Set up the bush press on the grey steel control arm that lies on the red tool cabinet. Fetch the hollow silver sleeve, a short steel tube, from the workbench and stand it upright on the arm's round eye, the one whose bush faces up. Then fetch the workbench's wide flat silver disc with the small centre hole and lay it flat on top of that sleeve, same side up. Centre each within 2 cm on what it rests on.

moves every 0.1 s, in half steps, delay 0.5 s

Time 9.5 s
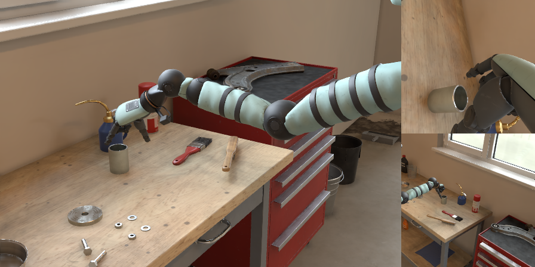C522 R442643601486589544402493482069t515489623i526603625m505544574r489540566l473537559e547610548

R501532506t500498499i500501499m500501500r500500501l500499500
R502516501t500501500i500499500r500500501
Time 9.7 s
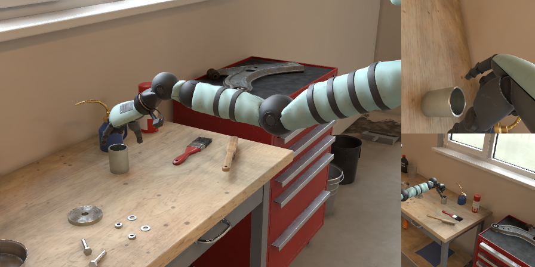C522 R437645603486587547401492485061t515495624i525598626m505544574r489540566l473537559e544606547

Rt500492498i501509498m500500501l500500501
hold
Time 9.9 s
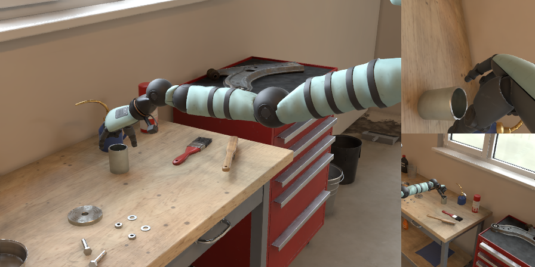C522 R435649605487586549401493487056t515498625i525594627m505543574r489540566l473538559e541601547

hold
Rt500501500i500498500
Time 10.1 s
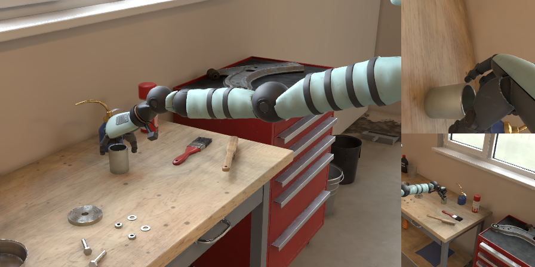C522 R435654606487586550401493486046t515505626i524588627m505544574r489540565l473538559e540598547

Rt500505500i499494500
Rt500506500i499494500
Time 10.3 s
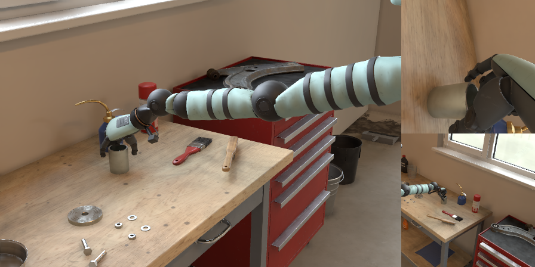C522 R435655606487586550401492486052t515501625i525592626m505544574r489540566l473537559e540597548

Rt500506500i499494500
Rt500506500i499494500
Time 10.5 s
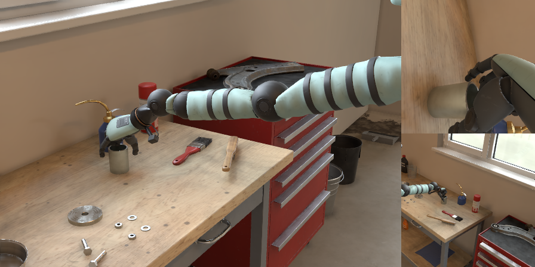C522 R435655606486586550401492486056t515498624i525595625m505544574r489540566l473538560e540598548

Rt500506500i499494500
Rt500505500i500494500
Rt500504500i500494500
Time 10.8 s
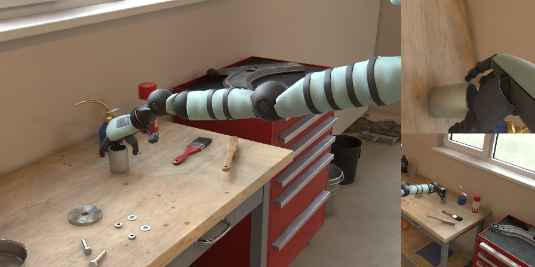C522 R435655606487586550401492486053t515500624i525592625m505544574r489540566l473538560e540598548

Rt500504500i500495500
Ri500499500
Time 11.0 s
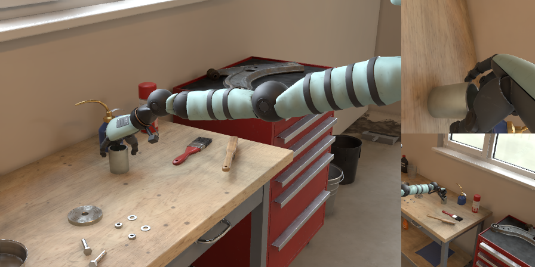C522 R435655606487586550401492486047t515504624i524589625m505544574r489540566l473538560e540598548

Rt500503500
Rt500505500i499493500m500500499
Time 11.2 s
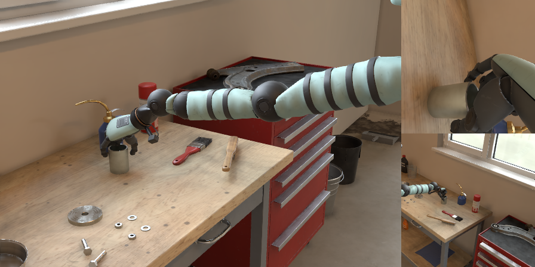C522 R435655606487586550401492486042t515507624i524585625m505544574r489540566l473538560e540598548

Rt501520497i498477496m500500497r500500497l500500498
Rt502534492i497464489
Rt503538490i497462487m500500497r500500497l500500497
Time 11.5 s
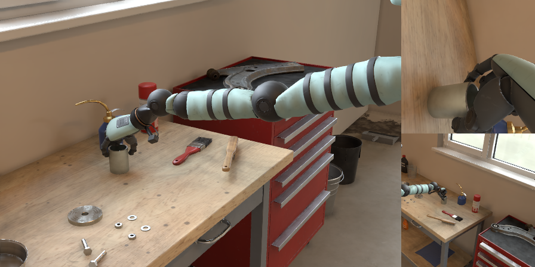C522 R435655606486586550401492486036t515511624i524581625m505544574r489540566l473538560e540598548

Rt505540489i497460486m500500497r500500497
Rt506540488m500500497r500500497l500500498
Rm500500497r500500497l500500498
Rt507540488m500500497r500500497l500500498
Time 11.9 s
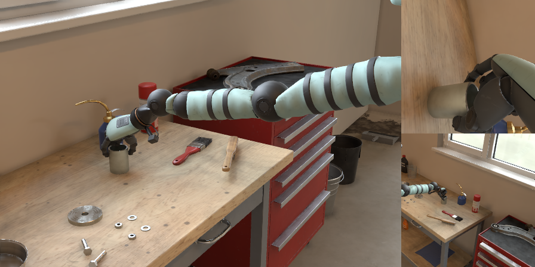C522 R435655606486586550401492486034t515513624i523580626m505544573r489540566l473538559e540598548

R499496502
R498484503m500500497r500501497l500501498
